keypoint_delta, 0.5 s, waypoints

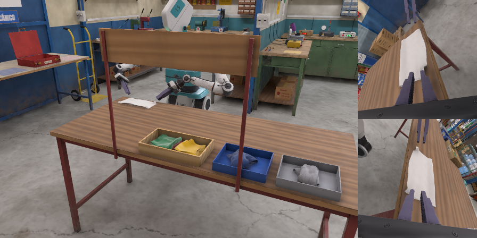R -408 675 2144, 41 56 -72, -41 -59 -69, 18. L -154 676 2006, -82 57 -4, 37 59 72, 18. Base. Camera 1523, 0 39 92, 100 0 0

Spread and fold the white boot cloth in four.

R498472493494518517474530511 L489466487522523505522533487 B500500500
